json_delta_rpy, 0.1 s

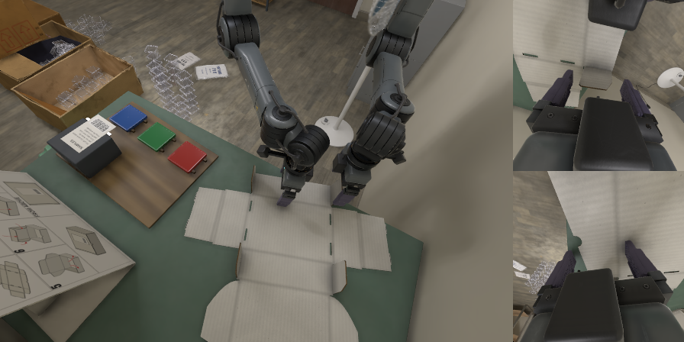R 443 -21 858, -5 -7 -100, 100 -4 -5, 94. L 448 118 912, 0 0 -100, -100 5 0, 90. Base. Camera 770 -116 1457, -52 2 -85, -10 99 8

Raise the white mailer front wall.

{"left": {"position": {"x": 0.2, "y": -0.3, "z": -13.1}}}
